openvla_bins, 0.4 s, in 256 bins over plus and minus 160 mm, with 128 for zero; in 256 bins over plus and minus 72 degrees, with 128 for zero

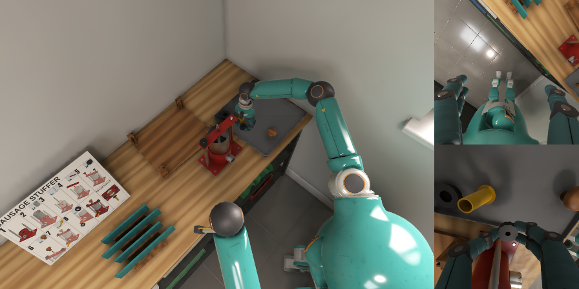R 124 -92 1395, 0 56 83, 90 36 -24, 23, tips 0 -20 145, 12 20 146, -12 21 146. L 33 265 820, 6 46 89, 7 -89 46, 126, tips 0 75 145, 12 -74 147, -12 -74 147. Base. Camera 2076, -6 -46 -88

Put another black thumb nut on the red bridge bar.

128 126 125 128 128 128 18 128 128 128 128 128 128 128 128 128 128 128 128 128 128 128 255 128 128 128 128 128 128 128 128 128 128 128 128
